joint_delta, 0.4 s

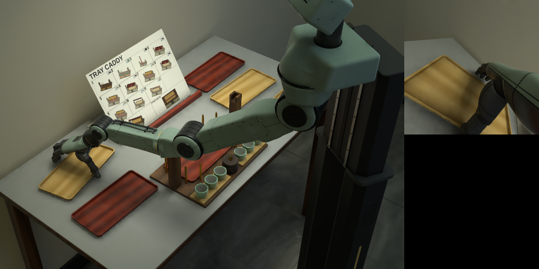R joints 46 47 38 -1 -46 1, 639 -556 13, 2 -2 -100, 69 -73 3, 115, tips 19 -34 136, 27 146 136, 5 146 136, -17 146 132. Torso joints 645. Base. Camera 760 1074 1524, -26 -71 -65, -94 35 0

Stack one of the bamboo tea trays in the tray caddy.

R500501491499509501500t500504502i500495504m500496503r500496503
